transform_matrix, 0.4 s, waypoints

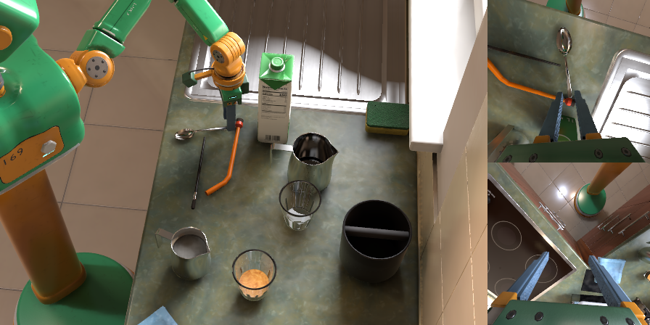R 347 -251 257, 0 0 -100, 0 100 0, 80. L 186 423 31, 1 -1 -100, -90 43 -2, 23. Camera 1040 -220 1472, -43 35 -83, 63 78 0
right matrix: -1.000 0.000 -0.002 0.347 0.000 1.000 0.000 -0.251 0.002 0.000 -1.000 0.257; gripper: 0.080
left matrix: -0.426 -0.905 0.013 0.186 -0.905 0.426 -0.013 0.423 0.006 -0.018 -1.000 0.031; gripper: 0.023

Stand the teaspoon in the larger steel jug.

right matrix: -1.000 0.000 -0.001 0.346 0.000 1.000 0.000 -0.251 0.001 0.000 -1.000 0.257
left matrix: -0.421 -0.907 0.011 0.186 -0.907 0.421 -0.012 0.425 0.007 -0.015 -1.000 0.010
